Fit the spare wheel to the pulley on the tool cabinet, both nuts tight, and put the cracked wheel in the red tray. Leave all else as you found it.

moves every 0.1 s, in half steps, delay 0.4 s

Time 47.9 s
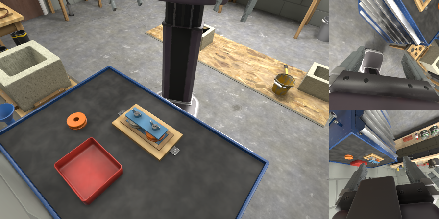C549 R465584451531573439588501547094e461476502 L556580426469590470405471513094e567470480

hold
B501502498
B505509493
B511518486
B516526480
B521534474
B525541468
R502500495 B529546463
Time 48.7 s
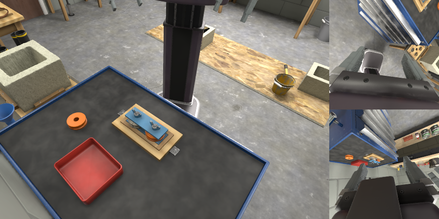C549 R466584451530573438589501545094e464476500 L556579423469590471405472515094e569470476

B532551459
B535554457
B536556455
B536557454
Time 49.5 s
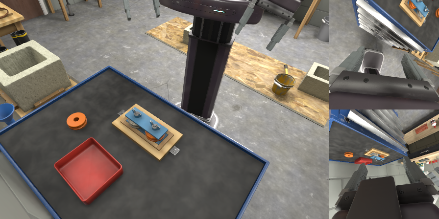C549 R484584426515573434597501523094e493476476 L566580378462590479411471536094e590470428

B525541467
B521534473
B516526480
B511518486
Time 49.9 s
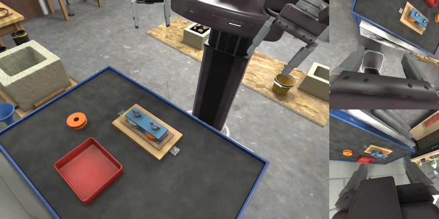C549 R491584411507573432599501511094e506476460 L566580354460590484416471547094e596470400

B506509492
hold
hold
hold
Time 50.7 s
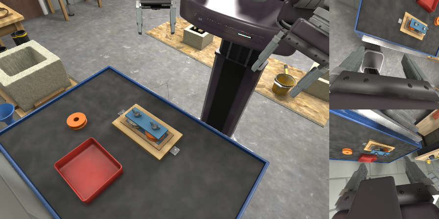C549 R493584403502573432600501504094e512476450 L564580341459590487420471553094e598470385

hold
hold
R501506483505488504497 L493502497495512502497
R502514461510474511489 L483506488489524504492
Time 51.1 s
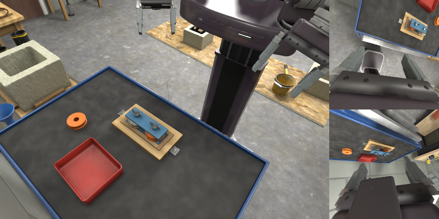C549 R494584403502573432600501504094e512476450 L564580340459590487420471553094e598470385

R505524436517460516500 L474508479484536506500
R507532413521446521491 L465510475481548509494e490518460
R505538397523436526500 L463514474479554508500e487520452
R504540390526430529491 L461514474476554509494e488526455
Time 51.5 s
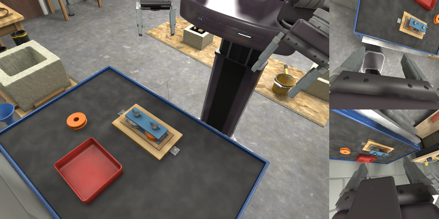C549 R494586399505576435599504513083e511477447 L563581340457589487425472560086e597471383

R504538390528428530500 L462512476476554509500
R502538389526426529491 L463512479478554510494
R500538388524428529500 L467512481478554510500
R499536392524430529493 L469510481478550510500
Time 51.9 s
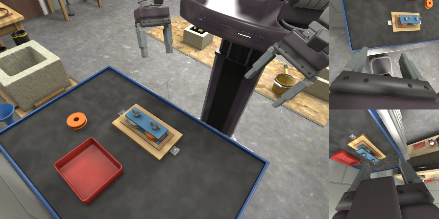C549 R495594378516588456581514557065e504481427 L555584334447585492456481588074e595476373

R496534402524436529500 L477508487483538508500
R495530414521444525497 L484504493489526506500
R494520436515456520500 L492500499494514504500
R496514456509470515500 L497498503497506501497
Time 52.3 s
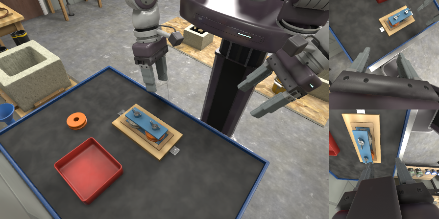C549 R495602353513598484535511593049e505492402 L547587329440580501495495600068e592482364

R497506479503484508500 L500498504500500500497
hold
R499498502
L498498504
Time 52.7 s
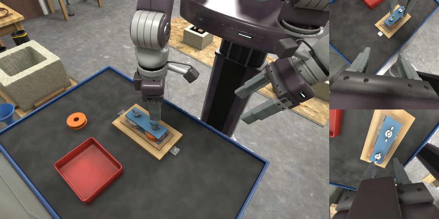C549 R494608338501600500502500600046e509505389 L545588327439579505508500600065e591484361

hold
hold
hold
hold
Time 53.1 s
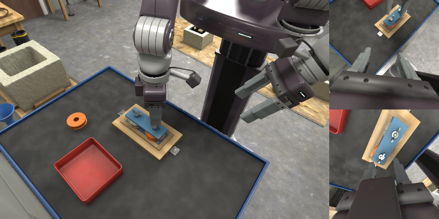C549 R494608337500600500499500600046e509506388 L544588328438579505508500600065e591484361

hold
L500496504
R500496504 L499496506
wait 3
R499512502500524500500 L501498503
R498528499500552500500
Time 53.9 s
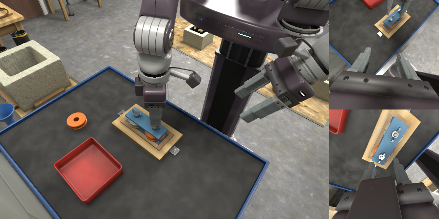C549 R494608337500600500499500600046e509506389 L544587328439579505508500600065e591483361

R497538497500568500500
R495540496500574500500
R497536497500566500500
R499526497499552502500
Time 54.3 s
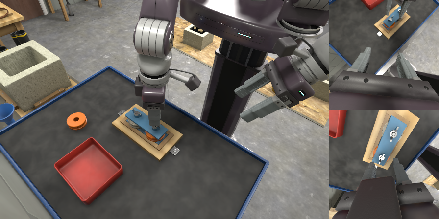C549 R494611337500600500518500598046e509509387 L545587328438579505508500600065e591483361

R500512500499530502500
R501502503498510499460
R500498504498500499460
R498498504500498500471
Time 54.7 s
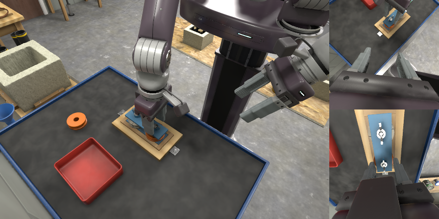C549 R493619335500600501562499578046e508515385 L544587328439579505508500600065e591483361

hold
hold
hold
R498498504500450500500
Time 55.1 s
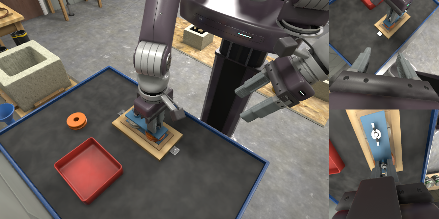C549 R494619335500600500566500576016e508515384 L545587328438579505508500600065e591483361

R498498504500400500500
R498498504498384499500
R498498504499382497500
R498498504500380500500
R498498504500382500500
R498498504500384500500
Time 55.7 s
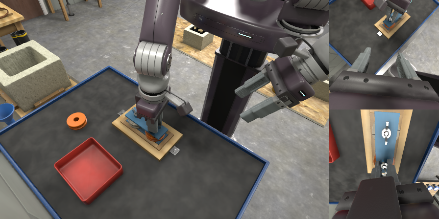C549 R493619335500600500524500597016e508515385 L545587328438579505508500600065e591483361

R498498504500382500500
R499498502501382498500
R499498502501382498500
R498498504498382499500
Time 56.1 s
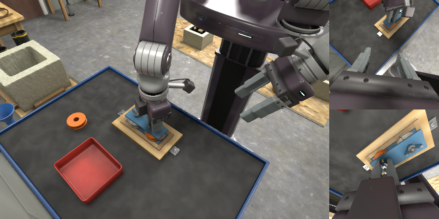C549 R493619335500600500439500579016e508515385 L545587328438579505508500600065e591483361

R500498504498384499500
R500498504500384500500
R500498504501382498500
R500498504501382498500
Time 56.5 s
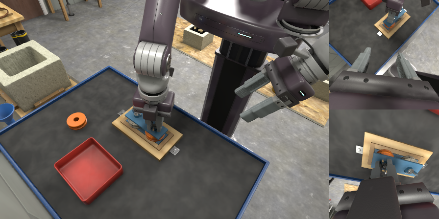C549 R493619335500600501400500501016e508516385 L545587328439579505508500600065e591483361

R498498504500398500529
R498498504500480500500
R501498503500568500500
R501498503500608500500
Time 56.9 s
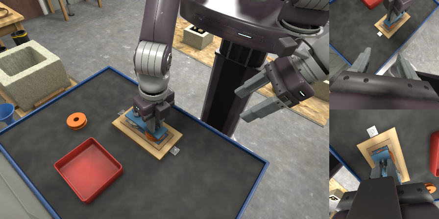C549 R493619335500600500437500423016e508515385 L544587328439579505508500600065e591483361

R499498502500614500500
R499498502499614502500
R501498503499614502500
R501498503500616500500
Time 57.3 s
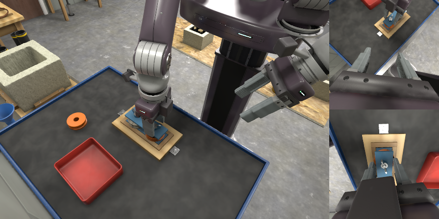C549 R493619335500600500433500426045e508516385 L544587328439579505508500600065e591483361

R500498504500614500500
R498498504500614500500
R499498502500616500500
R501498503500614500500
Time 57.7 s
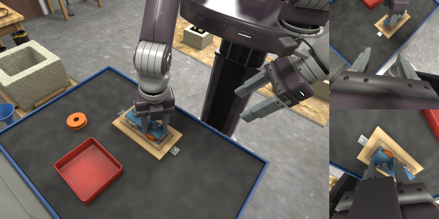C549 R493619335500600500400500504045e508516385 L545587328439579505508500600065e591483361

R501498503500614500500
R501498503499614502500
R498498504501614503500
R498498504500614500500
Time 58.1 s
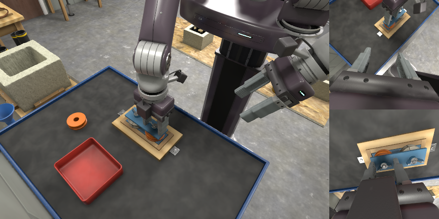C549 R493619335500600500439500579045e508516385 L544587328439579505508500600065e591483361

R499498502500598500460
R501498503500518500460
R501498503500432500460
R501498503498392499500
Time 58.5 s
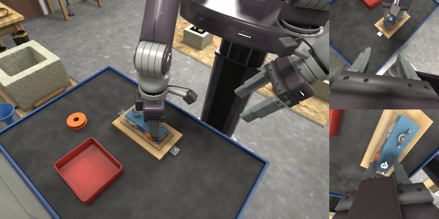C549 R493619335500600500521500598045e508516385 L545587328438579505508500600065e591483361

R501498503498384499500
R501498503500384500500
R501498503501384498500
R500498504501386498500
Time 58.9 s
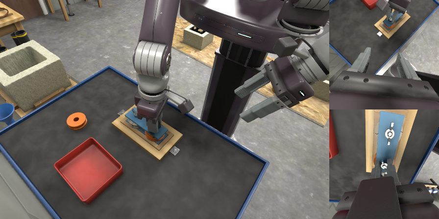C549 R493619335500600500516500599016e508516385 L544587328439579505508500600065e591483361

R500498504498386499500
R500498504498386499500
R500498504501384498500
R500498504501384498500
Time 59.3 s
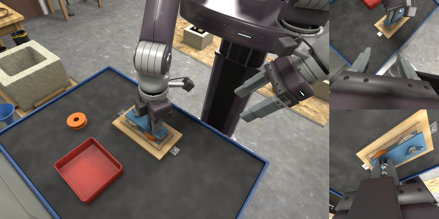C549 R493619335500600500434500575016e508516385 L544587328439579505508500600065e591483361

R499498502501386498500
R499498502500386500500
R498498504498386499500
R498498504498386499500
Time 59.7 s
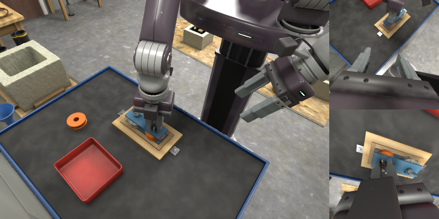C549 R493619335500600500400500497016e508516385 L545587328438579505508500600065e591483361

R498498504500394500500
R499498502500434500500
R499498502500476500500
hold
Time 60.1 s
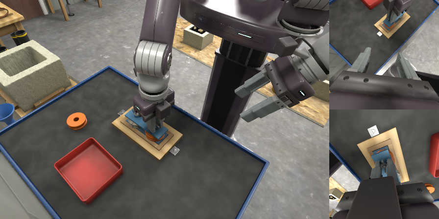C549 R493619335500600500437500422016e508516385 L545587328438579505508500600065e591483361

hold
R499498502500550500529
R499498502500598500500
R498498504500614500500
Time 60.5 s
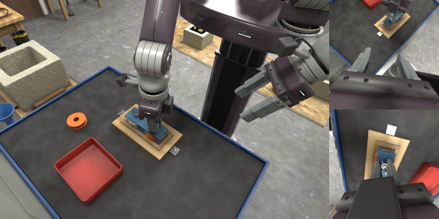C549 R494619335500600500474500404016e508516385 L545587328438579505508500600065e591483361

R500498504502614501500
R500498504502614501500
R501498503499614502500
R501498503499616502500
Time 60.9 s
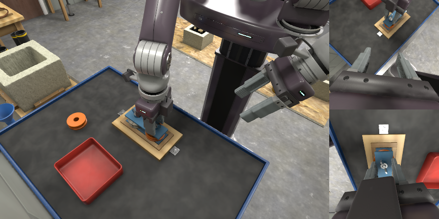C549 R493619335500600500433500426045e508516385 L544587328439579505508500600065e591483361

R501498503500616500500
R499498502500614500500
R498498504500614500500
R500498504500614500500
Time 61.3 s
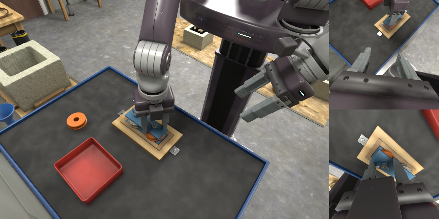C549 R493619335500600500400500504045e508516385 L545587328439579505508500600065e591483361

R501498503500616500500
R501498503499614502500
R500500504499612502500
R501498503500614500500
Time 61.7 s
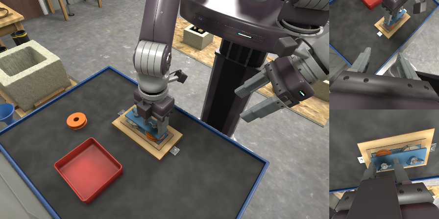C549 R493619335500600500439500579045e508516386 L544587328439579505508500600065e591483361

R499498502500600500460
R498498504500518500460
R500498504500432500460
R501498503500392500483
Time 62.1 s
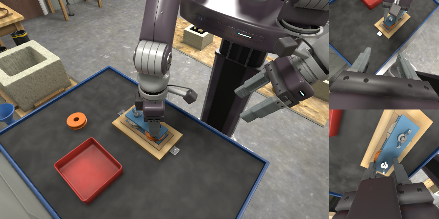C549 R493619335500600500521500598045e508516386 L545587328438579505508500600065e591483361

R501498503500384500500
R501498503499384497500
R501498503501386498500
R501498503500386500500
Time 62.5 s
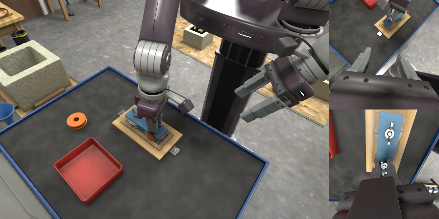C549 R493619335500600500516500599016e508516386 L544587328439579505508500600065e591483361

R500498504498384499500
R500498504501384498500
R498498504501386498500
R499498502500386500500
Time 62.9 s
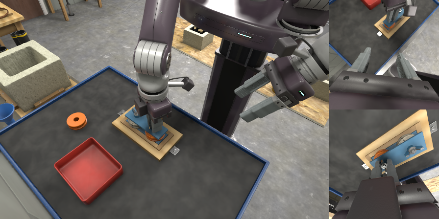C549 R493619335500600500434500575016e508516386 L544587328439579505508500600065e591483361

R499498502498386499500
R499498502498386499500
R499498502500386500500
R499498502500386500500
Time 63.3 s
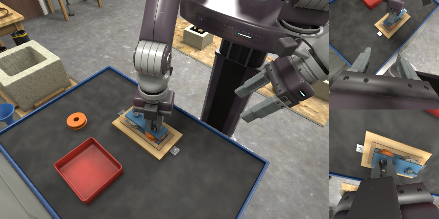C549 R493619335500600500400500498016e508516386 L545587328438579505508500600065e591483361

R499498502500402500529
R499498502500482500500
R499498502500568500500
R500498504500608500500
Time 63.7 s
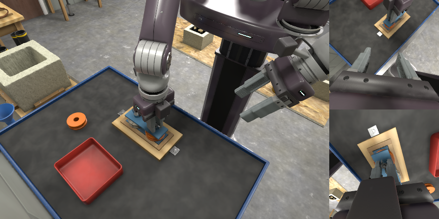C549 R493619335500600500438500422016e508516386 L545587328438579505508500600065e591483361

R500498504500616500500
R500498504499614502500
R500498504499614502500
R501498503500614500500
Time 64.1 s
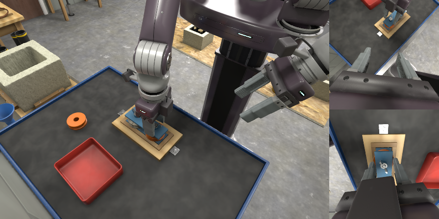C549 R493619335500600500433500426045e508516386 L544588328439579505508500600065e591483361

R499498502500616500500
R499498502500614500500
R501498503500614500500
R500498504500614500500
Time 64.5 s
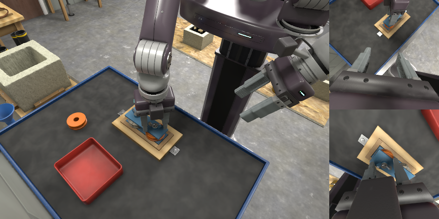C549 R493619335500600500400500504045e508516386 L545587328438579505508500600065e591483361

R500498504500614500500
R499498502500614500500
R499498502501616503500
R501500503501614503500
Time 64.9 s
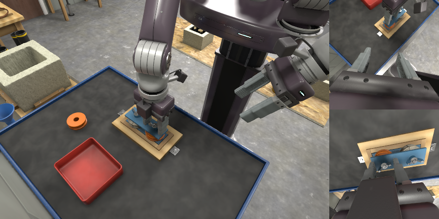C549 R493619335500600500439500579045e508516386 L544587328439579505508500600065e591483361

R501498503499606502500
R499498502498566499500
hold
R500498504500502500500
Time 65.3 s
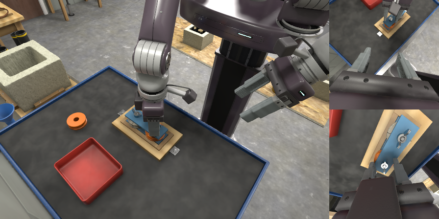C549 R493619335500600501522499598045e508517386 L544587328439579505508500600065e591483361

hold
R501498503
R499498502500492500460
R499500502500452500460
